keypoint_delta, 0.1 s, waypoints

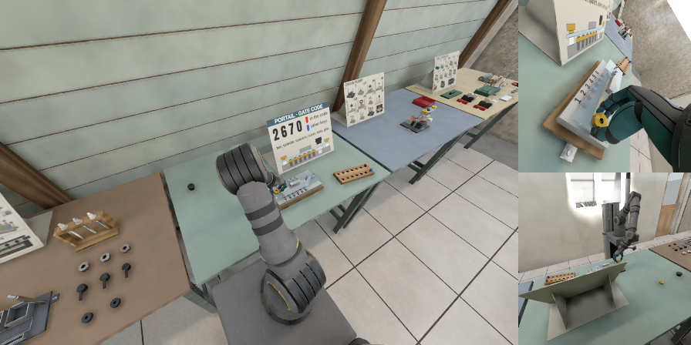R 83 689 518, 0 100 1, 93 -1 37, 21, tips 11 19 104, 20 52 105, 5 53 105. Base. Camera 762, 0 74 68, 100 0 0

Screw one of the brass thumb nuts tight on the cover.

R501500499517500529480501466t501516496i499497499m500494497 B500500500
